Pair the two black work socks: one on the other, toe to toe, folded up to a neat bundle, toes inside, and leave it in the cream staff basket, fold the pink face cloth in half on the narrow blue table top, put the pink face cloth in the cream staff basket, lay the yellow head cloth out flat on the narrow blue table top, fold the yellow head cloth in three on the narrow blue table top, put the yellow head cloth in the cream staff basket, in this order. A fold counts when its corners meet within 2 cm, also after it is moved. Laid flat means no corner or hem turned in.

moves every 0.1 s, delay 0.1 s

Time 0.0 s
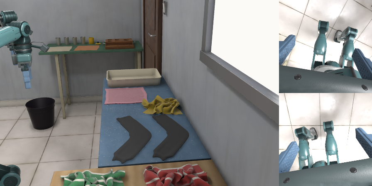C521 R384590511500600500533500406110e362549440 L342586581500600499532499405110e287545631

hold
R500498500 L500498500
R500493500e500494500 L500494500e500494500
R500487500e500486500 L500487500e500486500
R500481500e500480500 L500481500e500480500
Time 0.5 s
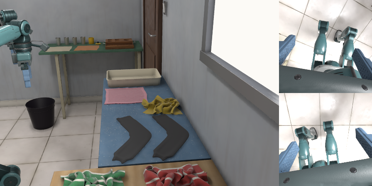C521 R384588511500600500533500406110e362548440 L342585581500600499532499405110e287544631

R500477500e500478500 L500476500e500478500
R500473500e500477501 L500473500e500477499
R500474500e499477501 L500474500e500477499
R500477500e500478501 L500477500e500478499
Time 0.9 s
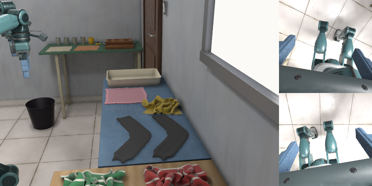C521 R384578511500600500533500406110e362539441 L342574581500600499532499405110e287535631

R500480500e500479500 L500480500e500479500
R500480500e500479500 L500480500e500479500
R500479500e500479500 L500479500e500479500
R500479500e500479500 L500479500e500479500
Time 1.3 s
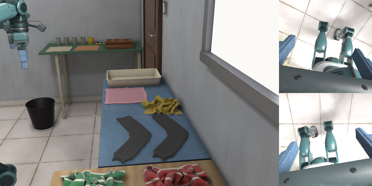C521 R384569511500600500533500406110e362530441 L342565581500600499532499405110e287526631

R500479500e500479500 L500479500e500479500
R500480500e500479500 L500480500e500479500
R500479500e500479500 L500479500e500479500
R500480500e500480500 L500480500e500480501
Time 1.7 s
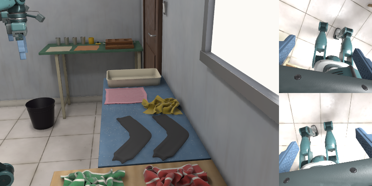C521 R384560511500600500533500406110e362521441 L342556581500600499532499405110e287517631

R500480500e500480500 L500480500e500480501
R500481500e500480500 L500481500e500480501
R500483500e501480499 L500483500e500480501
R500488500e501484499 L500489500e500483501
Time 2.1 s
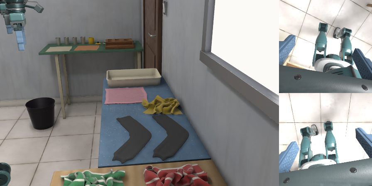C521 R384552511500600500533500406110e362512441 L342548581500600499532499405110e287509631

L500495500
hold
hold
hold
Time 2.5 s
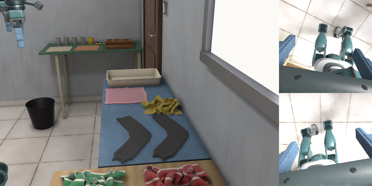C521 R384550511500600500533500405110e362508440 L342546581500600499532499405110e287504631

hold
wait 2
L500501499499498500500
L500502497498496501500
L500504495497494501500
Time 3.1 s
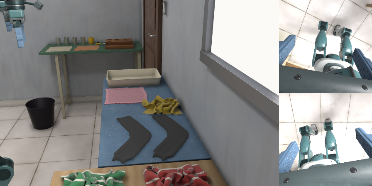C521 R384550511500600500533500406110e362508440 L342546580500600498534498406110e287504631

L500505494497492502500
L500507492496490502500
L501508491495488503500
L500509489494486504500
